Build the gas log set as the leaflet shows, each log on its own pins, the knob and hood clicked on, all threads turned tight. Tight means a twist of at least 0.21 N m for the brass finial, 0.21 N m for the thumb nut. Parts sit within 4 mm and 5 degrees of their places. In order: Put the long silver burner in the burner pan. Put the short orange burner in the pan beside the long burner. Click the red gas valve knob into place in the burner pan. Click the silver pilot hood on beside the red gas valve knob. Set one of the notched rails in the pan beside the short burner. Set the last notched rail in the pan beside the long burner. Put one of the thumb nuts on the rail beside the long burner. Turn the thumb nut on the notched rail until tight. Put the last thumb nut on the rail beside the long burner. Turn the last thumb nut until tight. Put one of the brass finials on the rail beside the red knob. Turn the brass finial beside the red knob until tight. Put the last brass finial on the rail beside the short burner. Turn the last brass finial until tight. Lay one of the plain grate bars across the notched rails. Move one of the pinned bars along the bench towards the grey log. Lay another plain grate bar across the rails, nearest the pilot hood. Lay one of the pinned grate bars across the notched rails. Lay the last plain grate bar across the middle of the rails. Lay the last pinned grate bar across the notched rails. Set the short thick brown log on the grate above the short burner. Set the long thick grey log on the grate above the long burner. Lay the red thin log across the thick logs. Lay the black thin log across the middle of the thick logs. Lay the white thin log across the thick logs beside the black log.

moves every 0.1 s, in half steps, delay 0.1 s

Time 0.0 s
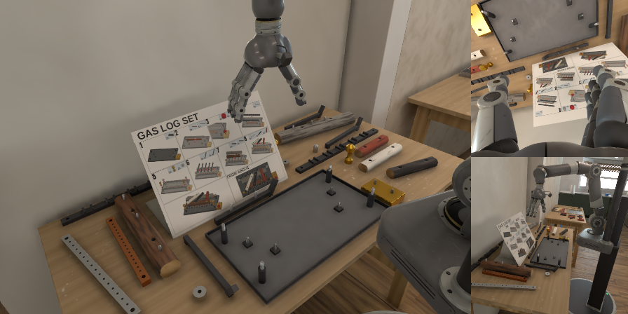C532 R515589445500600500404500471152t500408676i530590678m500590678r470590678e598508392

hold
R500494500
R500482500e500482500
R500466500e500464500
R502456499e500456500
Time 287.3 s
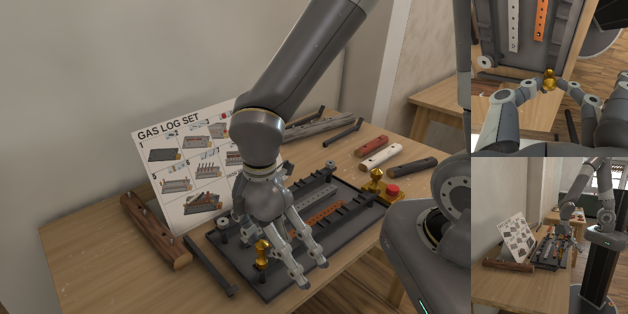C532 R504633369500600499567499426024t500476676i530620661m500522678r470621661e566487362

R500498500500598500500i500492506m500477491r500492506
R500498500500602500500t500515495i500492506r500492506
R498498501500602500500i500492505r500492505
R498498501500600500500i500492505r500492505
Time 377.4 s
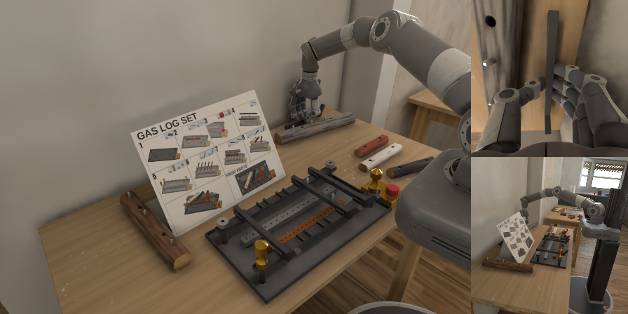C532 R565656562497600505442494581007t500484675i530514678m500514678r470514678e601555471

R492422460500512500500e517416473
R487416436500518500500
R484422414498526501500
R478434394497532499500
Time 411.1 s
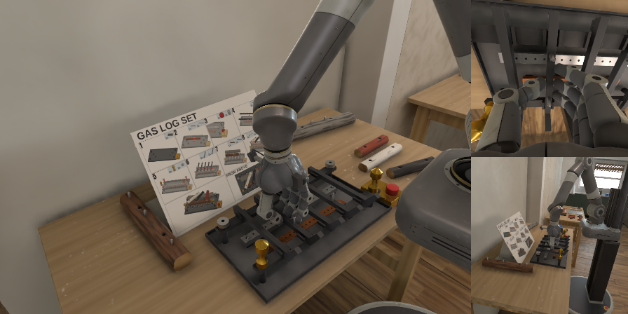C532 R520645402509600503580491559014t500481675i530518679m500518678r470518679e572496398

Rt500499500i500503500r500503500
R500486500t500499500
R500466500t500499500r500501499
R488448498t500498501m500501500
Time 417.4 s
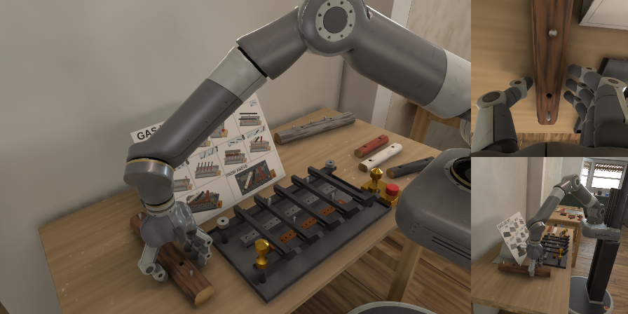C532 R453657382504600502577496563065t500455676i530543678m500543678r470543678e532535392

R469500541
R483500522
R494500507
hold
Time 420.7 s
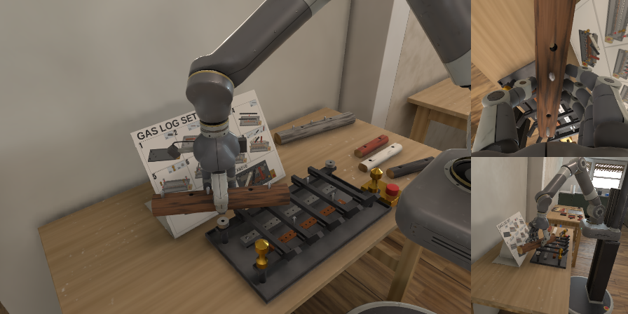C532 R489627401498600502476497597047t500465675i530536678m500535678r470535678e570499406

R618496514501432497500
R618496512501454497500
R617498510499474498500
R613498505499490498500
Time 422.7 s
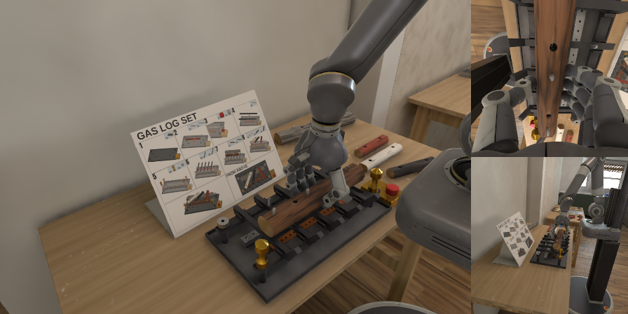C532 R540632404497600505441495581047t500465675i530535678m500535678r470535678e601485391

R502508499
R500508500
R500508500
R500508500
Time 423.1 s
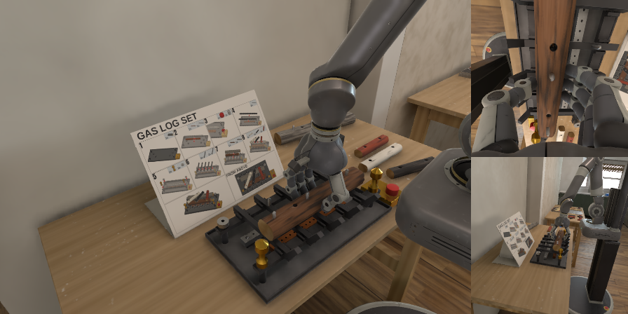C532 R540635404497600505441495581047t500465675i530535678m500535678r470535678e599486394

R500508500
R500508500
R502508499
R502508499
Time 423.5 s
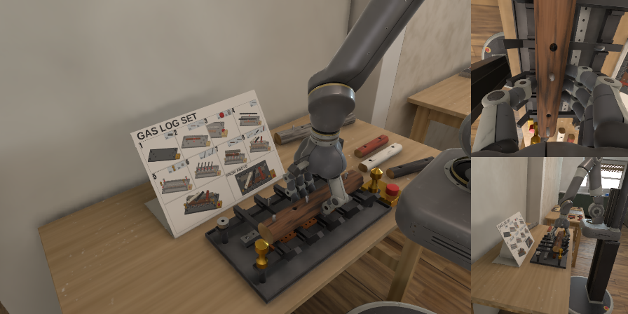C532 R540637404497600504441495581047t500465675i530535678m500535678r470535678e597487396

R500506500
R500502500
hold
hold
R502500499t500514496i500492498m500492498r500492498
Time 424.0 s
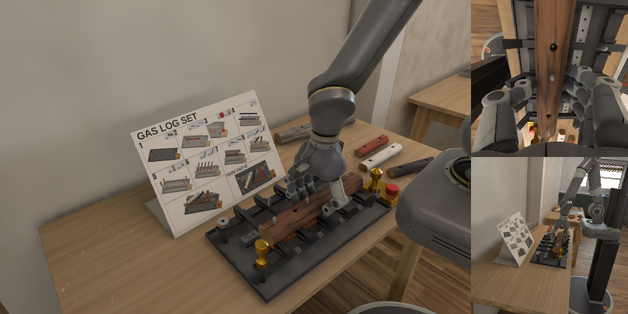C532 R540638404497600504441495581047t500465675i530536678m500536678r470535678e596487397

R504498500t500499500i500499500m500499500r500499500
R504496500t500498500i500501500m500501500r500501500
Rt500498500i500503500m500503500r500503500
Rt500497500i500504500m500504500r500504500
Rt500497500i500504500m500504500r500504500
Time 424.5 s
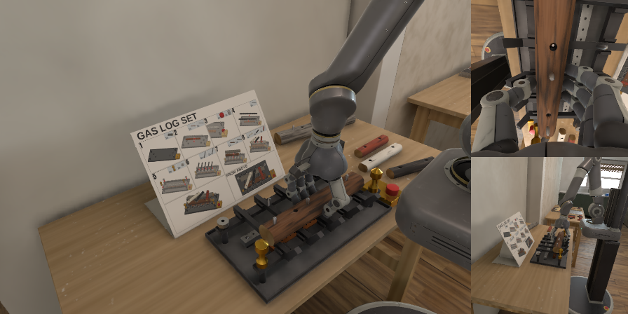C532 R540638404497600504441495581052t500462675i530538678m500538678r470538678e597487396

Rt500496500i500502500
Rm500501500r500501500
R500488500
R501470502500502500500t500498501
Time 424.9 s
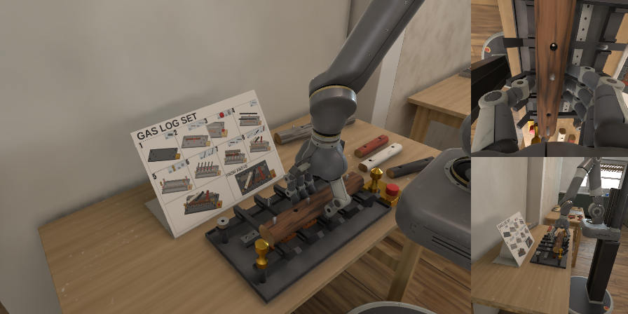C532 R540638404497600504441495581058t500459675i530540678m500541678r470540678e598486395

R504454516500512500500t500497501i500502500m500502500r500502500
R508442536498524501500
R513452562496540502500m500501500
R518476586496560502500t500499500
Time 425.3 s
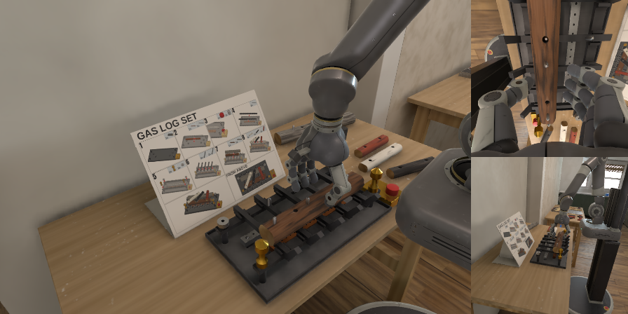C532 R542627410497600504453495588062t500457676i530541678m500542678r470542678e606484385

R523496607496574500500
R526502619496582502500
R530508624498584501500
R530512624498586501500
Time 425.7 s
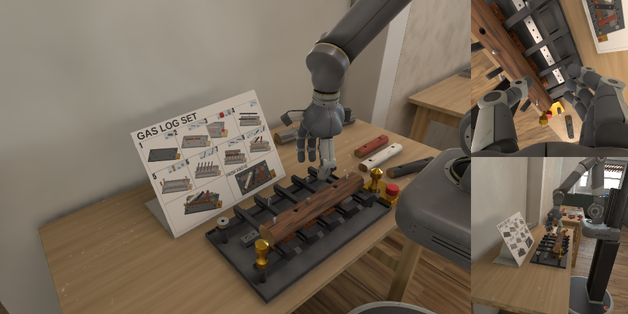C532 R547626434498600502509498600063t500456676i530542678m500542678r470542678e605485396

R528516625497586499500e494520578
R527518623499584498500e494524578
R529520622499586498500
R527518623500586500500
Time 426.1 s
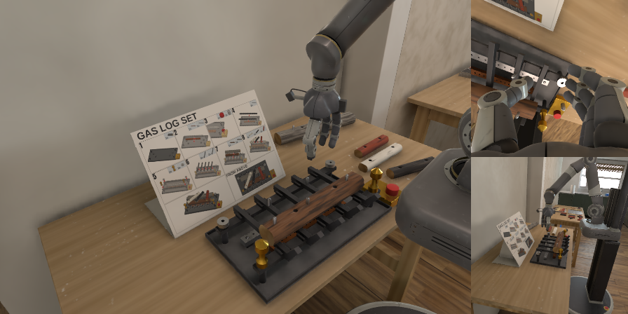C532 R553629461499600500569501573063t500456676i530542678m500542678r470542678e603491414

R526518626502584499500
R527518623499584498500
R526518621499584498500
R527518623501586497500
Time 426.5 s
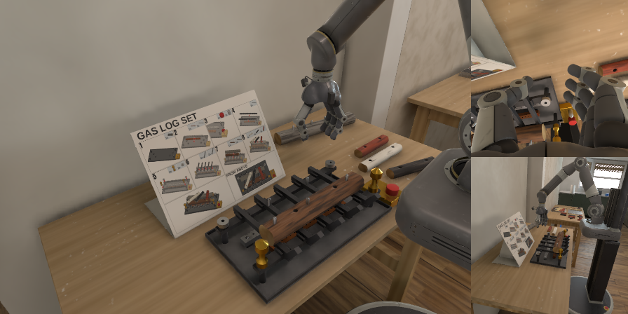C532 R559633489499600498599501515063t500456676i530542678m500542678r470542678e598499430

R527518623501584497500e480552567
R527518623501584497500e483558568
R527518623501584497500e480564567
R526518619501582497500
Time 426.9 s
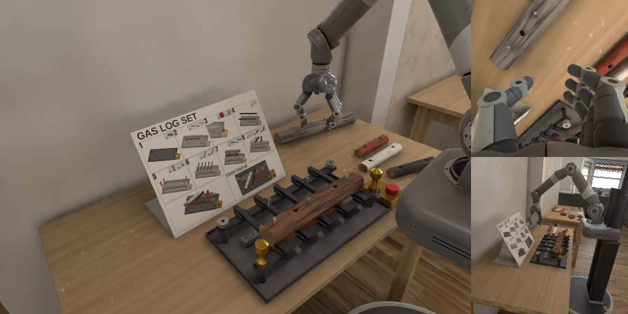C532 R566637516500600497587498450063t500456676i530542678m500542678r470542678e594513445

R523526607501574497500
R520536589501562497500
R513538564501544497500
R506534536502526499500
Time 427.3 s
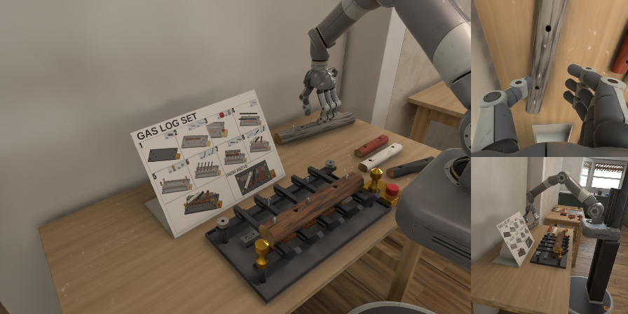C532 R571644539501600496549496413063t500456676i530542678m500542678r470542678e590530457

R502522516503512501500
R500508504
R500502500
R499500498502498499500
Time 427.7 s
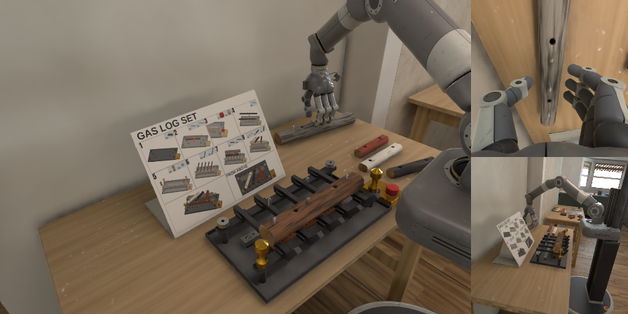C532 R571648542501600496541496409063t500456676i530542678m500542678r470542678e589533459

hold
hold
R503504501
R506512500499500498500
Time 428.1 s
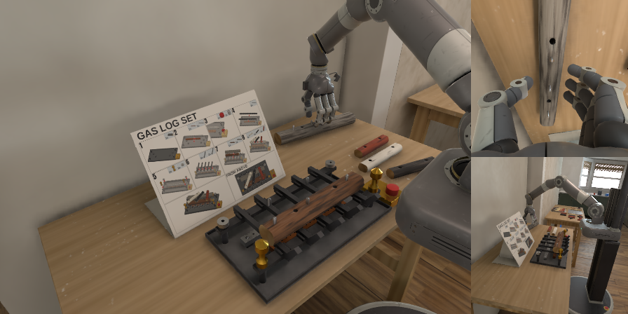C532 R571648542501600497542497409063t500456676i530542678m500542678r470542678e589533459

R508522499
R506530500
R504532500
R502530499
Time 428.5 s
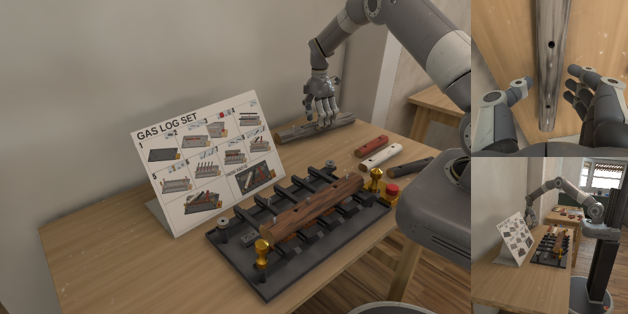C532 R573653542502600496542496409063t500456676i530542678m500542678r470542678e589536461

R500524500
R500514500t500501500i500499500m500499500r500499500
Rt500505500i500495500m500495500r500495500
R499502498
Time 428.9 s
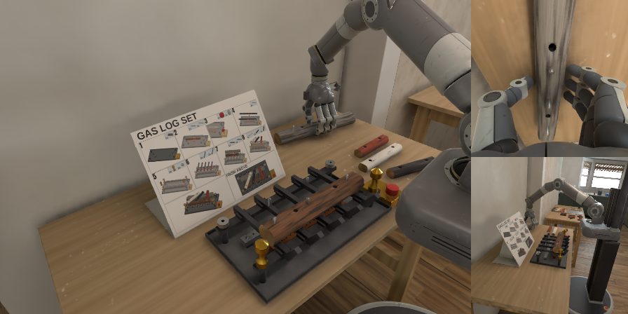C532 R573658542502600497542496409062t500456676i530542678m500542678r470542678e589537461

R500502500t500505500i500495500m500495500r500495500
Rt500506500i500495500m500494500r500495500
Rt500506500i500495500m500494500r500495500
Rt500501500i500500501m500499500r500494500
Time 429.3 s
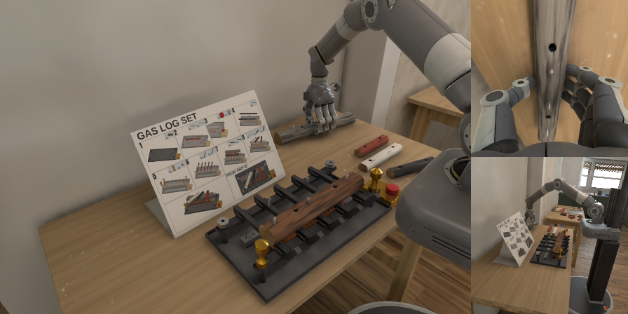C532 R573658542502600497542496409051t500462677i530536678m500535679r470536679e589538462

Rt500508498i500497499m500496499r500496499
Rt500519495i500491498m500491498r500491498
Rt500529490i500485496m500485496r500486496
R501490497500498500500t500530490m500484496r500485496
R501474493500496500500t500530490i500484497m500483496r500484496e508480492
R502454478502486499500i500484496e513456479
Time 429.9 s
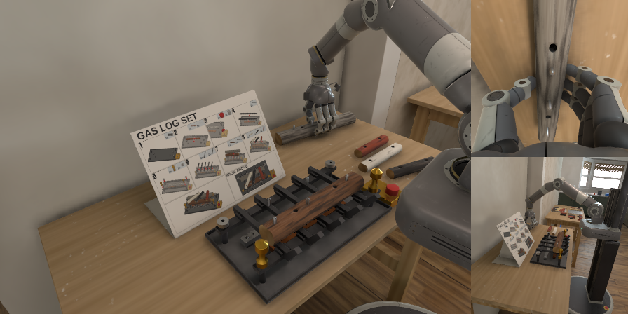C532 R573656541502600496543496410048t500464676i530535678m500535678r470535678e589536461

R503442455501470502500r500483496
R504432427499452503500
R505428407499438503500
R502428395499430503500
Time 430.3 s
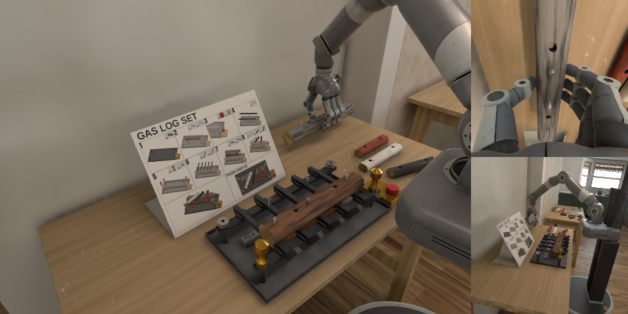C532 R574643527502600498571497430048t500464676i530535678m500535678r470535678e594518450

R498428390499424503500
R494432386499420503500
R488440382499418503500
R481446382499414503500
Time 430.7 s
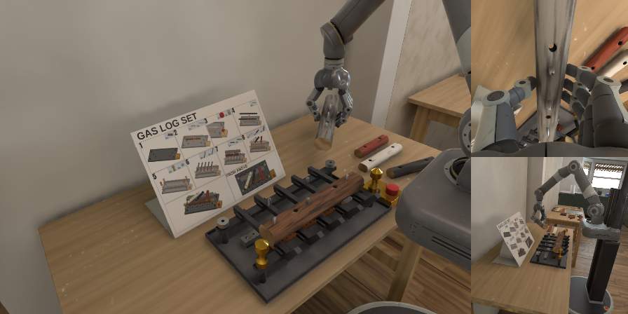C532 R573631505501600499597499476048t500464676i530535678m500535678r470535678e600503435

R475448383499412503500e531448413
R467448384500412500500e527456413
R461448386500412500500e517462411
R455454387498412501500e509470412
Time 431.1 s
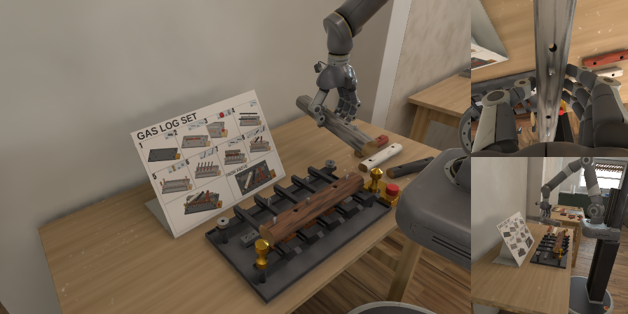C532 R566618476500600501587500550048t500464676i530535678m500535678r470535678e607488409

R450462389498410501500
R442482392500410500500
R435504395501412502500
R429524397500412500500
